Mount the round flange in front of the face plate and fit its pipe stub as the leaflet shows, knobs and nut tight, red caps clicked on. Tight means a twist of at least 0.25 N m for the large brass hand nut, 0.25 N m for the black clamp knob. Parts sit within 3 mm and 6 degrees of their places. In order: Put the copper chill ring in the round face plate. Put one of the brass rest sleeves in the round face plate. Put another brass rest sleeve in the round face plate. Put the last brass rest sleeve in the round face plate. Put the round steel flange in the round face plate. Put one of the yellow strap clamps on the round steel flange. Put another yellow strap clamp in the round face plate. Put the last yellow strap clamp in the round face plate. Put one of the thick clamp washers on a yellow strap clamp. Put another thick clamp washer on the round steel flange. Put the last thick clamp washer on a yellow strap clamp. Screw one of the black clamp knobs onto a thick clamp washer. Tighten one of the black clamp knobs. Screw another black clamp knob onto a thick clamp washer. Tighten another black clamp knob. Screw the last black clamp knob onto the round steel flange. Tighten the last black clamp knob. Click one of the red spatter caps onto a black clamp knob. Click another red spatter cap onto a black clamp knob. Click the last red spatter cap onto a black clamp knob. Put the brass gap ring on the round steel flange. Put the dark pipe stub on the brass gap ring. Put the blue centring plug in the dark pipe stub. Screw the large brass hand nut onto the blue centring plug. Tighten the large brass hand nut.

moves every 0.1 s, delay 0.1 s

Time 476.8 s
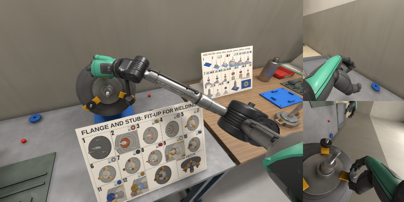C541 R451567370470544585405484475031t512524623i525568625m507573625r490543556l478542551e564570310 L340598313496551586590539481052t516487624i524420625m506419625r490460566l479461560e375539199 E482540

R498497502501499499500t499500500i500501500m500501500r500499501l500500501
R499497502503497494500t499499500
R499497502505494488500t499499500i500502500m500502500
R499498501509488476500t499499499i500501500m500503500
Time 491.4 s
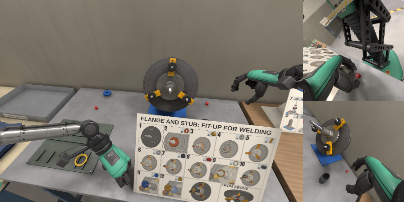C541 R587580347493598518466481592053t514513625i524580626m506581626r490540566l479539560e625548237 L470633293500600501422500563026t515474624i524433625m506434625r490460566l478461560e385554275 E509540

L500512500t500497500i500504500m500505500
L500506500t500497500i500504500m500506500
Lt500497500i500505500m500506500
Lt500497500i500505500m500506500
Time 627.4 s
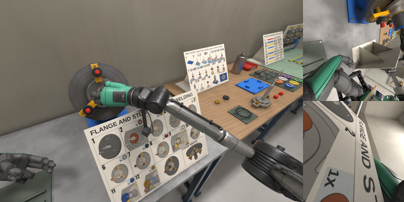C538 R460573348454543578411475461043t515519624i524577625m506578625r489543555l478542551e577581291 L419594292594494468477417449075t515498624i523408626m506409625r490460566l478461560e376557212 E490536

R500499500515486475500t499499500i500501500m500502500
R500499500521480464500t499498500i500502500m500502500e496450531
R500498501524478458500t500494500i500505500m500505500r500499501l500499501
R499498500524477457500t500492500i500506500m500505500r500499502l501497503
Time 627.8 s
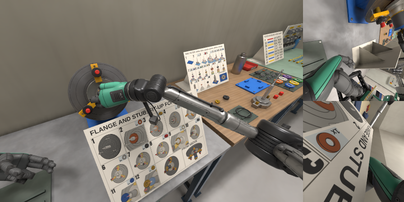C538 R460573348454542578422521442049t514516624i524579625m506580625r489543555l478542551e575564302 L419594292594494468477417449075t515498624i523408626m506409625r490460566l478461560e376558212 E490536

R499498499524477457500t501494500i500504500m501503500r500498506l501498505
R499498499524477457500r500499504l501499503
R500499500524477458500r500499507l500501504
R499499500524478458500l500500503
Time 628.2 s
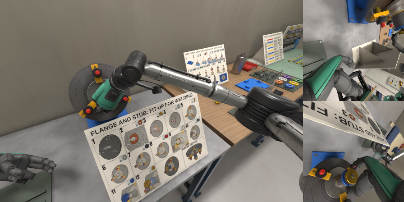C538 R460573348453543577467573440059t515510624i524584625m506584625r490541560l478540555e567550309 L419594292594494468477417449075t515498624i523408626m506409625r490460566l478461560e376558212 E490536

R499499500525478458500r500499503
R498498499525478457500r500500502l501500501
R499499499525478457500l501500501
R498499499525478458500
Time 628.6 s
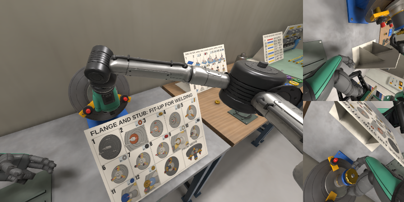C538 R460572348454544577543587476060t515509624i524584625m507584625r490540566l478540558e549533311 L419594292594494468477417449075t515498624i523408626m506409625r490460566l478461560e376558212 E490536

R498500499525477458500
R499500498525477458500l500499501
R499501498525478458500i499500500
R499501498523479461500
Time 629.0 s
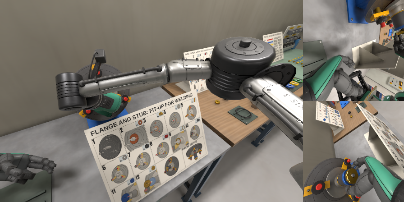C538 R460572348454544578586546524060t515509624i524584625m507584625r490540566l478539559e538523308 L419594292594494468477417449075t515498624i523408626m506409625r490460566l478461560e376558212 E490536

R498501499515487475500
hold
R500500500500499499500
hold
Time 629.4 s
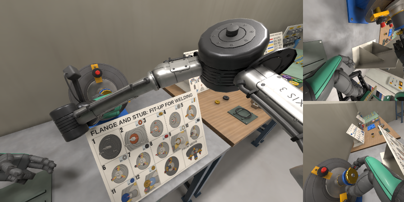C538 R460572348455544578589513544060t515509624i523584625m507584625r490540566l478539560e534520307 L419594292594494468477417449075t515498624i523408626m506409625r490460566l478461560e376558212 E490536

hold
R500500499500501501500t500503500i500497500m500497500
R500500499499502503500t500509500i500492500m500491500
R500500500496504507500t500512500i500488500m500488500
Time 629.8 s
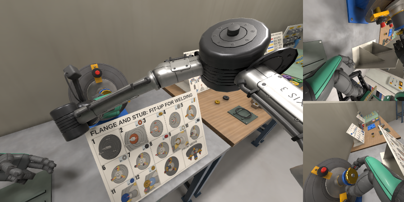C538 R460572348455544578589514543056t515511624i523582625m507582625r490540566l478539560e534520307 L419594292594494468477417449075t515498624i523408626m506409625r490460566l478461560e376558212 E490536

R500500500492507513500t500503500i500499500m500499500r500500499
R499500500485513525500t501507499i500498499m499497498r500500497l501501498
R499500500479519536500t501516497i499494499m499492497
R500499500476522540500t502521495i499489498m500489497r500500497l501501497
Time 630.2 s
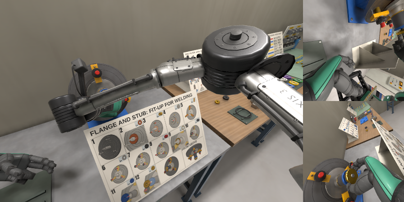C538 R459573348455544578587543526044t515519624i524578625m506578625r490540565l479539558e539525309 L419594292594494468477417449075t515498624i523408626m506409625r490460566l478461560e376558212 E490536

R501499501476522541500r500500497
R502500501476522541500t502523495i499484498m500486497r500500497l501500498
R502500500476522541500r500500497l500500498
R501500500476521541500t502523494i498486498l500500498
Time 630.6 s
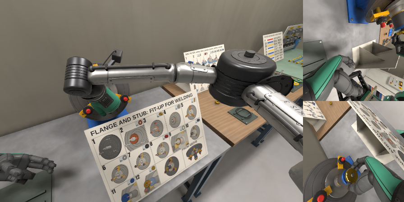C538 R460573348455544578554583485042t515520624i524577625m506577625r490540562l479540556e547533311 L419594292594494468477417449075t515498624i523408626m506409625r490460566l478461560e376558212 E490536

R501500501476521542500t503525494r500501497l500500498
R501500500476522541500
R501501500476522541500r500501497l500501498
R501501500476522541500
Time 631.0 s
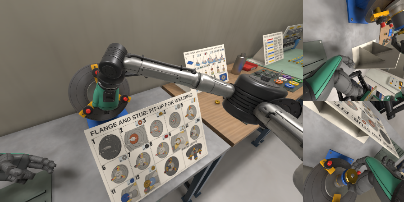C538 R460573348454544577482580443042t514520624i524576625m506576625r490541558l479540553e564551309 L419594292594494468477417449075t515498624i523408626m506409625r490460566l478461560e376558212 E490536

R501501500477522541500
R501501500477522541500r500501499l500501499
R501502500478520539500
R501501500486513525500
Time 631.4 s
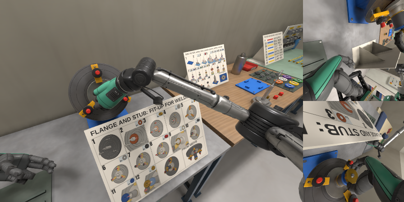C538 R460573348454544577427531439042t514520624i524576625m506576625r490542556l478541551e575568301 L419594292594494468477417449075t515498624i523408626m506409625r490460566l478461560e376558212 E490536

hold
hold
hold
R500501500t502513498i499493499m500494499
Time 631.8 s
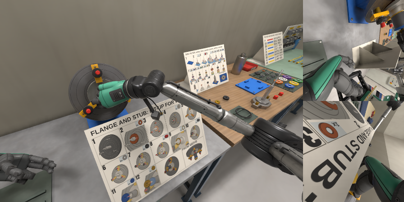C538 R460573348454543577419514444042t514520624i524576625m506576625r490542556l478542551e576570299 L419594292594494468477417449075t515498624i523408626m506409625r490460566l478461560e376558212 E490536

R500501500502499498500t499500500i500500501m500499500
R500500500504496493500t500499500i500501500m500501500
R500500500508492486500t500499500i500501500m500502500
R499500500515486475500t500499500i500502500m500502500
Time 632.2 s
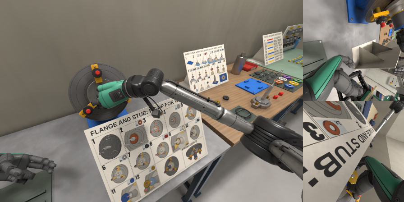C538 R460573348454543577422522441045t514518624i524578626m506578626r490542556l478542551e575569300 L419594292594494468477417449075t515498624i523408626m506409625r490460566l478461560e376558212 E490536

R499499500521481465500t500498500i500503500m500502500
R499498500523478460500t500491500i500506500m500507500r500500503l501498502
R499498500523478459500t501491500i500504500m500504500r500499504l501497503
R499498499524478459500t501495500r500497504l500498505
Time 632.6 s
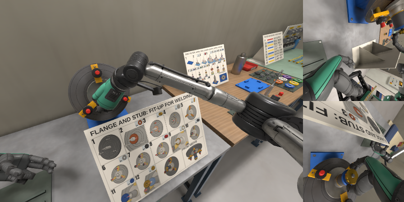C538 R460573348453543577471575440059t514510625i524584626m506584626r490542559l479540553e565552309 L419594292594494468477417449075t515498624i523408626m506409625r490460566l478461560e376558212 E490536

R499498499524478459500r500499505
R499499499524479459500t500501500r500500504l501500503
R499499499524479459500r500501503l501500502
R499499499524478459500r500500502
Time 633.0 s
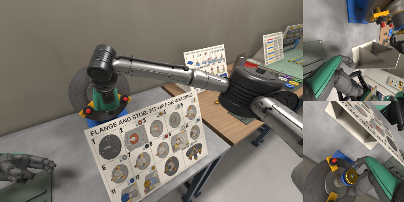C538 R460573348454544577537589472059t515509625i524584626m506584626r490541564l479539557e552537311 L419594292594494468477417449075t515498624i523408626m506409625r490460566l478461560e376558212 E490536

R499499499524478459500r500500502l500500502
R498500499525478459500
R498501499525478459500
R499501498525478459500
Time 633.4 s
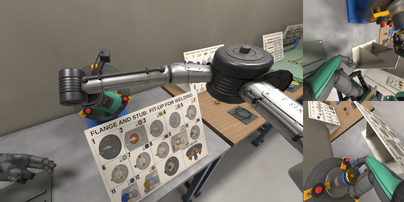C538 R460573348454544577583552520059t515510625i524584626m506584626r490541566l479539559e540527309 L419594292594494468477417449075t515498624i523408626m506409625r490460566l478461560e376558212 E490536

R499501498523480462500
R500500499514488476500
R500500500505496491500
hold
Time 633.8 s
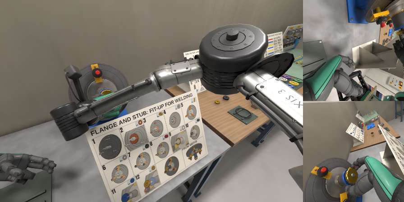C538 R460573348455544578589513544059t515510625i524584626m506584626r490541566l479539559e535521307 L419594292594494468477417449075t515498624i523408626m506409625r490460566l478461560e376558212 E490536

hold
Rt500502500i500499500m500497500
R500500499499501502500t500508500i500493500m500491500
R500500499496504507500t500512500i500489500m500488500
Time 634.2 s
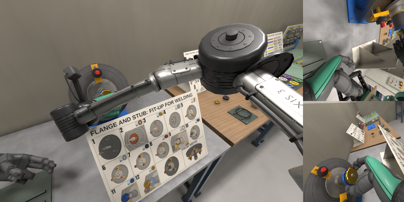C538 R459573348455544578589514543054t515512625i524582626m506580626r490541566l479539559e535522307 L419594292594494468477417449075t515498624i523408626m506409625r490460566l478461560e376558212 E490536

R500499500492507514500t500506500i500493500m500499500e505504502
R500499500484514527500i499500499m500498498
R499499500477520538500t502511498i499496499m500493497r500500497l500501498
R500500500474523544500t503521495i499491498m500488496l501500497
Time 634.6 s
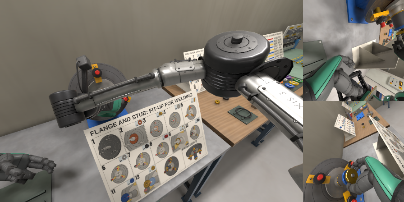C538 R460573348455544578583552519044t515519624i524578625m506578625r490541565l479539559e540526309 L419594292594494468477417449075t515498624i523408626m506409625r490460566l478461560e376558212 E490536

R501500501473524545500i499490498m500488497r500500497l501501497
R501500501473524545500t501523494i498485497m500483496r500500497l501501498
R501500500474524545500l500500498
R501500500474524544500t501524494i499487498m499485497r500500497l500500498
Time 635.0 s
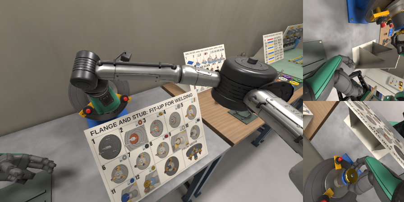C538 R460573348454544577532589468042t516519624i524576625m507576625r490541561l479540555e552539311 L419594292594494468477417449075t515498624i523408626m506409625r490460566l478461560e376558212 E490536

R501500500474524544500l500500498
R501500500474524545500r500501497l500501498e537537491
R501501500474524545500
R501501500474523545500
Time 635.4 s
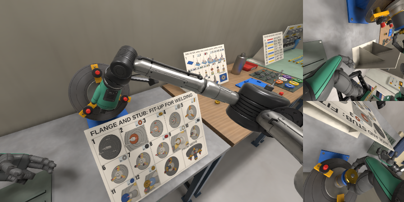C538 R460573348454544577460567438042t515519624i524576625m506576625r491541558l479541553e567555308 L419594292594494468477417449075t515498624i523408626m506409625r490460566l478461560e376558212 E490536

R501501500476522542500r499501498l500501498
R501501500485514527500
hold
hold
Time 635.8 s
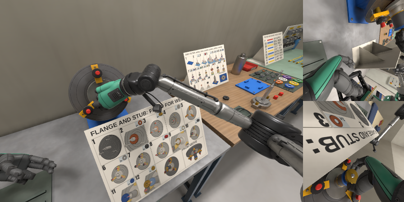C538 R460574348454544577426529439042t514519624i524576625m506576625r490542556l478542551e574567302 L419594292594494468477417449075t515498624i523408626m506409625r490460566l478461560e376558212 E490536

R500500500
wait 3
R501500501
hold
hold
Rt501513497i499494499m500492498
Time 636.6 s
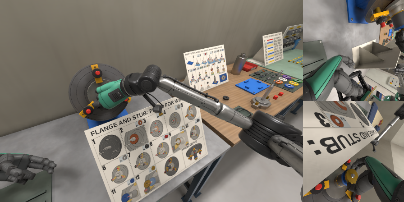C538 R460574348453543577427530439042t514519624i524576625m506576625r490542556l478542551e574566302 L419594292594494468477417449075t515498624i523408626m506409625r490460566l478461560e376558212 E490536

R500500501501499498500t500499500i500499500m500499500
R500500501504497493500i500501500m500501500
R501500501508493486500t500499500i500501500m500502500
R500500501516486474500t500499500i500502500m500502500
R499499500522480463500t500498500i500502500m500502500
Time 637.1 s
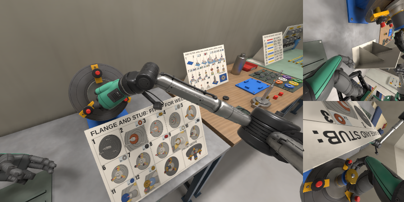C538 R460574348454543577437545437046t515517624i524578625m506579626r490542556l478542551e571560305 L419594292594494468477417449075t515498624i523408626m506409625r490460566l478461560e376558212 E490536

R499498499525477457500t500492500i500507500m500507500r500500503l500499503
R499498499526476455500t500493500i500506500m501506500r500499504
R499498499526476455500i499503500m501502500r500498507l501498506
R499499499526477455500r500499505
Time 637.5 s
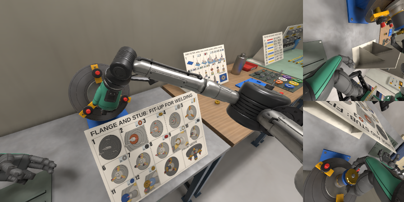C538 R460573348453543577500587451059t515510624i524584625m506585626r490541559l478541554e558544311 L419594292594494468477417449075t515498624i523408626m506409625r490460566l478461560e376558212 E490536

R499499499526477455500l500500503
R499499499526477456500r500500502l500500502
R498500499526477456500r500500502
R498500498526477456500r500500502
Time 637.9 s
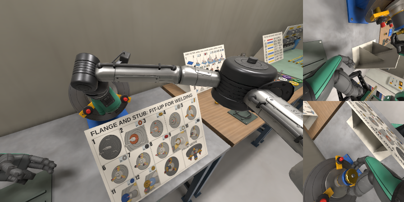C538 R460573349454543577565576496059t515509624i523584625m507584626r490540564l478540558e544531310 L419594292594494468477417449075t515498624i523408626m506409625r490460566l478461560e376558212 E490536

R499500498526476456500l501500501
R499501498524478458500
R500501499516486473500
hold
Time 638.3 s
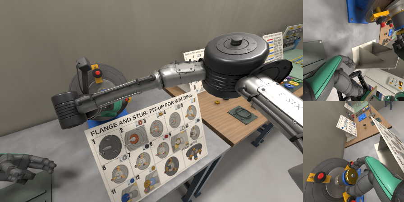C538 R459573348455544578589520541059t515509624i523584625m507584626r490541566l479539559e535522307 L419594292594494468477417449075t515498624i523408626m506409625r490460566l478461560e376558212 E490536

hold
hold
R500500500499501501500t500506500i500494500m500494499
R499500499498501502500t500512500i500489500m500488499
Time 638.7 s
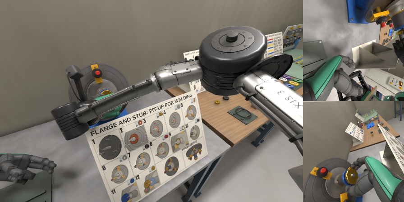C538 R460573348455544578589516542059t515510624i523584625m507584626r490541566l479539559e535522307 L419594292594494468477417449075t515498624i523408626m506409625r490460566l478461560e376558212 E490536

R500500499496504507500t500503500i500496500m500495500
R500500500492507514500t501505500i500499500m500498500r500500499l500500499e505504503
R499500500485514526500t501512498i499495499m499495498r500500497l500500498
R499499500478520538500t502522495i499490498m499490497l500500497
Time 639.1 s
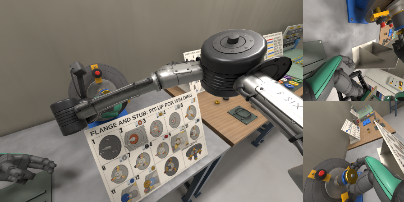C538 R459573348455544578589532533046t515518624i524578625m507578625r490541565l479539559e537525308 L419594292594494468477417449075t515498624i523408626m506409625r490460566l478461560e376558212 E490536

R501499501474523543500t502521495i499489498m499489497r500500497
R502499501473524544500t502523495i499484498m500485497r500500497l501501498
R502499501474524544500l501501498
R502500500474524544500t503523494r500500497l500501498
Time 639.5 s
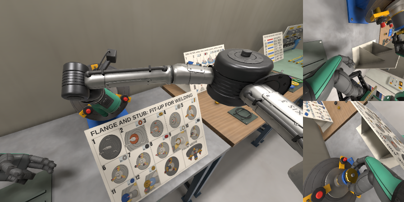C538 R460573348455544577555582485042t514520624i524577625m506576625r490540561l479540556e549536311 L419594292594494468477417449075t515498624i523408626m506409625r490460566l478461560e376558212 E490536

R501500501474523545500t504524494i498486497m500487496l500500498
R501500501474524545500r500501497l500500498
R502500500475524544500e537537491
R502501500475524544500r500501498l500501498
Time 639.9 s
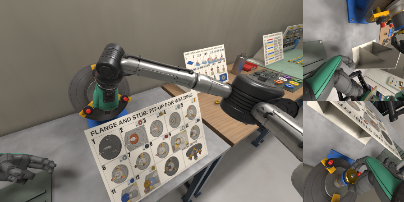C538 R460573348454544577485582445041t514519624i524576625m507576625r490541558l479540553e563551309 L419594292594494468477417449075t515498624i523408626m506409625r490460566l478461560e376558212 E490536

R502501500475523544500
R502501500476522542500
R502501500485514527500r500501499
hold
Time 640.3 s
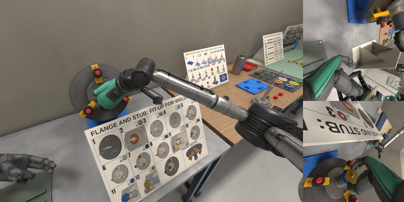C538 R460574348454544577428533439041t513519624i524576625m506576625r490542557l478541551e573566302 L419594292594494468477417449075t515498624i523408626m506409625r490460566l478461560e376558212 E490536

hold
R501501500501500500500
Rt506525494r499501499
hold
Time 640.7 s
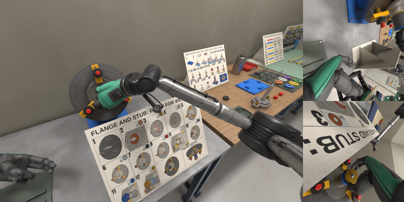C538 R460574349454543578426529440041t513520624i524576625m506576625r490542556l478541551e574567302 L419594292594494468477417449075t515498624i523408626m506409625r490460566l478461560e377558212 E490536

Rt504519496i498490498m500490497
R501501500501499499500t501506499i499496499m500497499r501500500
R501501500502498497500t499500500i501500500m500501500
R501501500504496492500t499499500i500501500m500501500
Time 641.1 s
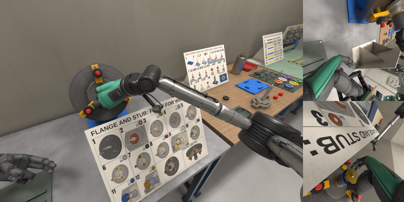C538 R460574349454543578426530439043t514519624i524578625m506577625r490543556l478541551e574566302 L419594292594494468477417449075t515498624i523408626m506409625r490460566l478461560e376558212 E490536

R501501500508492486500t499498500i500501500m500501500
R500500500516485474500t500497500i500501500m500501500
R499499500523479462500t500493500i500505500m500504500r499499502l500499501
R498498499526477456500t501492500i500506500m500506500r500497503
